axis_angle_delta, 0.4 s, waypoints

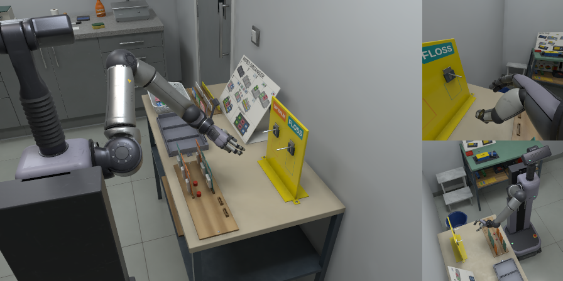R 221 -543 1042, 4 -77 -64, -100 -5 0, 52, tips 13 9 104, 19 72 106, 5 75 105, -8 34 55. Base. Camera -706 -210 1744, 80 -20 -57, -26 -97 -1

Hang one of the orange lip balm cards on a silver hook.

position: 0.8 13.0 -3.4; rotation: -1.00 -0.02 0.00 12.0; gripper: 3.6; thumb: 0.0 0.7 0.0; index: 0.0 -0.8 0.0; middle: 0.0 -1.0 0.0; ring: 0.0 0.0 -0.1
base: 0.0 0.0 0.0
